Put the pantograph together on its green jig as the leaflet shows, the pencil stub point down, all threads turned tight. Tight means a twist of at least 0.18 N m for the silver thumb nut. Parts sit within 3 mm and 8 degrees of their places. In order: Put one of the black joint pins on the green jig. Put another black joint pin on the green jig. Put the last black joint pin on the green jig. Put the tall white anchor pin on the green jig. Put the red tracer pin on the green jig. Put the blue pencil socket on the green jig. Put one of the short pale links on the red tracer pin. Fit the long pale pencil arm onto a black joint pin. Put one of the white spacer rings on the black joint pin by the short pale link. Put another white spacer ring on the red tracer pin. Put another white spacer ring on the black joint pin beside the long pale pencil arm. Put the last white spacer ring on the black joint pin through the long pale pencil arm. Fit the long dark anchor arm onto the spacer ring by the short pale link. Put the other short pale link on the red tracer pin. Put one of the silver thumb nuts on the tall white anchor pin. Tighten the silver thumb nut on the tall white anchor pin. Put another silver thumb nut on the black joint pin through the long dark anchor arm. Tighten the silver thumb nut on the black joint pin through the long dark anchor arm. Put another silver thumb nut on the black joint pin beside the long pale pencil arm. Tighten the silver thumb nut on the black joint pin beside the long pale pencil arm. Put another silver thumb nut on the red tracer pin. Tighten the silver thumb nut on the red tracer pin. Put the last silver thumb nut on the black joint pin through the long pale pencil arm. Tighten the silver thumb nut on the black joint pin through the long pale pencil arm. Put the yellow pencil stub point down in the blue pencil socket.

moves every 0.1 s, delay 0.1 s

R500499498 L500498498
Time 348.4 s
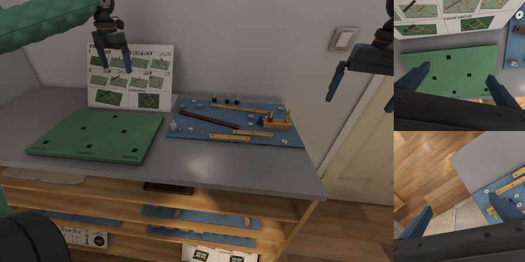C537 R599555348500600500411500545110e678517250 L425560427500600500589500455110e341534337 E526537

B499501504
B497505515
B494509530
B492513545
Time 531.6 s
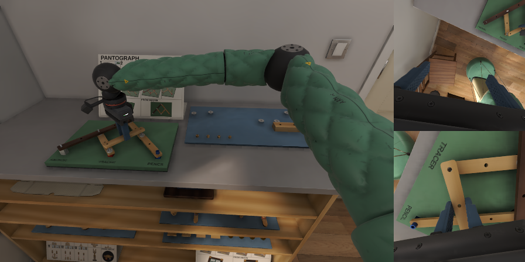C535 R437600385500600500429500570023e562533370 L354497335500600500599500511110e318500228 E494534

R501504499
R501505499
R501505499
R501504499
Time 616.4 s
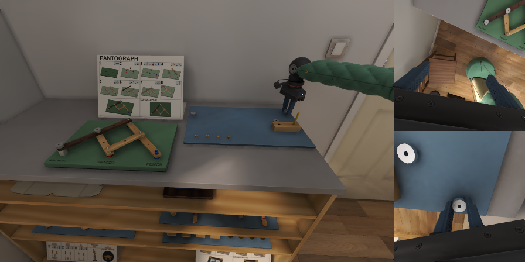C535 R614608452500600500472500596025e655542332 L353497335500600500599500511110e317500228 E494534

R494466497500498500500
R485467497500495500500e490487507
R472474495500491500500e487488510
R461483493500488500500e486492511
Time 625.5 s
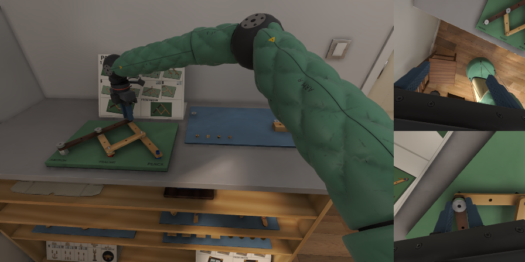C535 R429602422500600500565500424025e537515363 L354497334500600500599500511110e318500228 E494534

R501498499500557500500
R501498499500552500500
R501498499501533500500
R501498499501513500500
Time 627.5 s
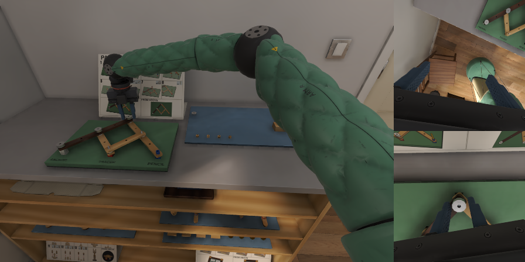C535 R429601422501600500594500535034e541524366 L355497334500600500599500511110e319499228 E494534

R501498499500445500500e493514502
R501498499500445500500
R501497499500445500500
R502499499500444500500
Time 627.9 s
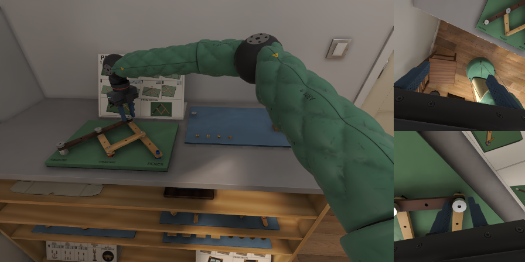C535 R429601422501600500549499587034e542527367 L354497334500600500599500511110e319500228 E494534

R502499499499444500500
R501499499499444500500
R500498499500445500500
R501498499500445500500e491512501
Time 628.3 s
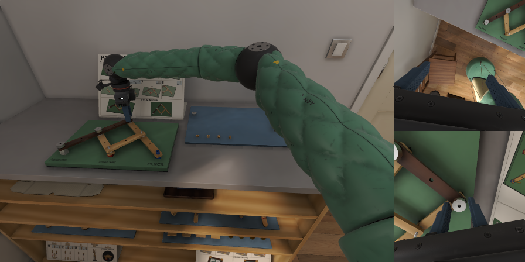C535 R429601422501600500471500596034e543532368 L354497334500600500599500511110e319499228 E494534

R501498498500444500500
R501498499500443500500
R501499499500444500500
R501498500500444500500
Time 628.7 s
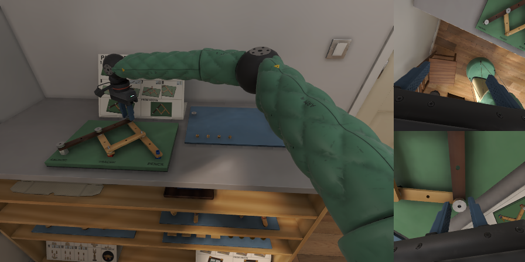C535 R429601422501600501412500547034e544535369 L354497334500600500599500511110e319500228 E494534

R501498499500445500500
R502499499500447500500e490509501
R502498499500466500500
R501497499500486500500
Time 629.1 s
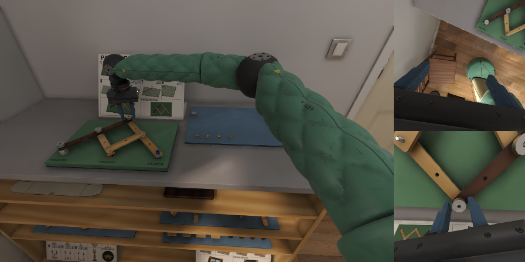C535 R429602422500600501404500471034e545537369 L354497334500600500599500511110e319500228 E494534

hold
hold
R502499499500503500466
R502499499500508500500
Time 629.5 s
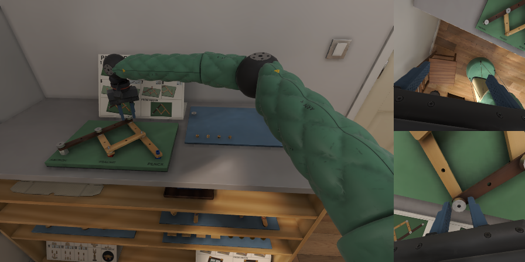C535 R429601422500600501409500459034e545537369 L354497334500600500599500511110e318500228 E494534

R501498499500525500500
R501498499500544500500
R501498499500554500500
R501498499500555500500
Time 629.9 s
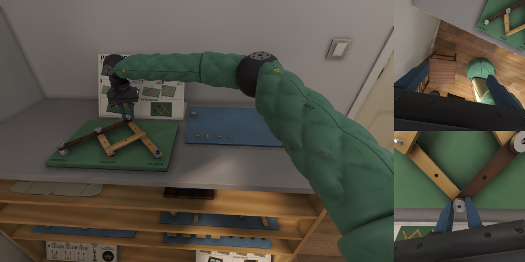C535 R429602422500600500400500503023e544536369 L354497334500600500599500511110e319500228 E494534

R501498499501555500500
R501498499501556500500e490495497
R501498499501555501500
R501498499500555501500
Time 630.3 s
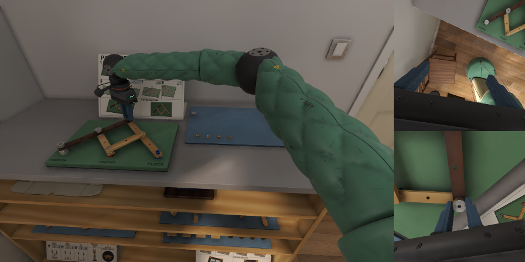C535 R429602422501600500432500573023e544533368 L354497334500600500599500511110e318500228 E494534

R501498499500557500500
R501498499500555500500
R501498499501556500500
R501498499501556500500e489496497
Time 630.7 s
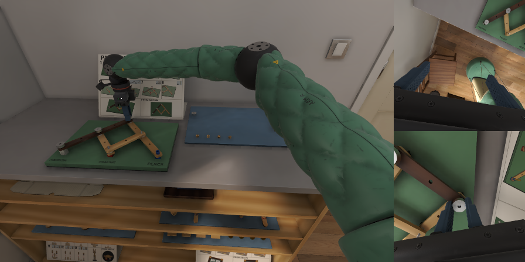C535 R429602422501600499505501600023e543530368 L354497334500600500599500511110e319500228 E494534

R501498499501556500500
R501498499501555501500
R501498499501556501500
R501498500500556501500e487494497
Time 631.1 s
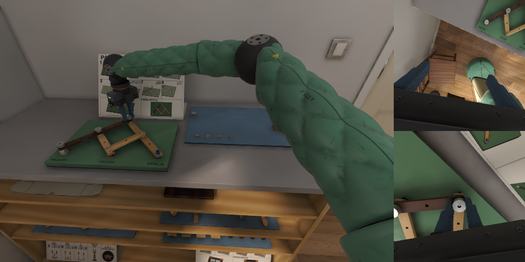C535 R429602422500600500568500573023e542526367 L354497334500600500599500511110e319499228 E494534

R501498500500556500500
R501498499501556500500
R501498499501556500500
R501498500501557500500
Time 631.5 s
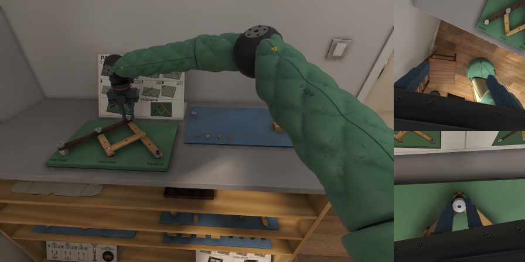C535 R429602422500600500600500502023e540521365 L354497334500600500599500511110e318500228 E494534

R501498500500557500500
R501498500501556500500
R501498499501555500500
R501498499501555500500e484492494
